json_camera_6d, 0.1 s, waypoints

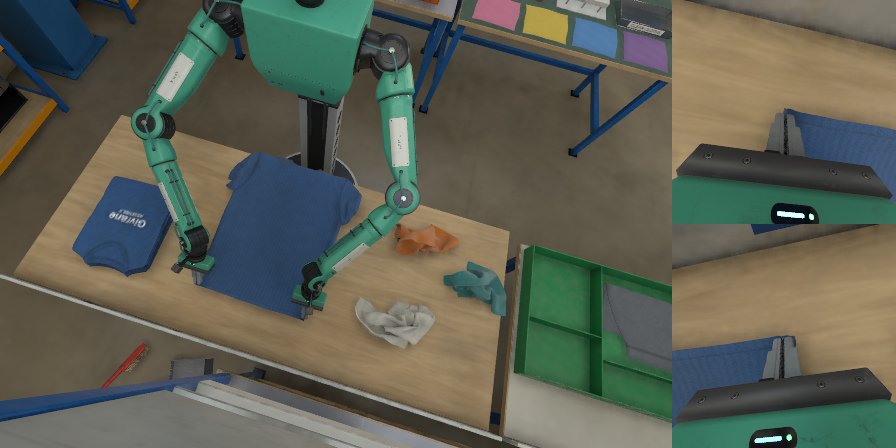R -503 204 1252, -20 76 62, -96 -29 4, 3. L -111 325 1233, -20 76 61, -96 -28 3, 3. Base. Camera 2123, 8 -37 -93
{"right": {"position": [-0.503, 0.204, 1.252], "rotation": [-0.207, 0.583, -0.786, -0.958, -0.286, 0.040], "gripper": 0.003}, "left": {"position": [-0.111, 0.325, 1.233], "rotation": [-0.198, 0.580, -0.790, -0.959, -0.280, 0.034], "gripper": 0.003}, "base": [0.000, 0.000, 0.000]}

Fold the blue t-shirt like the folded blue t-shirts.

{"right": {"position": [-0.507, 0.216, 1.257], "rotation": [-0.211, 0.598, -0.773, -0.958, -0.285, 0.041], "gripper": 0.006}, "left": {"position": [-0.113, 0.338, 1.238], "rotation": [-0.200, 0.599, -0.775, -0.959, -0.281, 0.029], "gripper": 0.005}, "base": [0.000, 0.000, 0.000]}
